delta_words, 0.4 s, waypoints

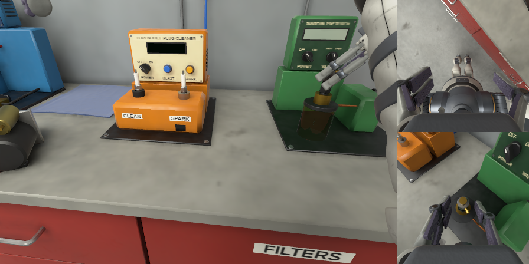R 337 147 532, -38 79 48, 79 0 62, 51. L -148 4 105, 0 100 0, 79 0 62, 120. Camera 325, 0 50 87, 100 0 0

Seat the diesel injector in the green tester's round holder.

R right 17 up 60 near 39 L right 0
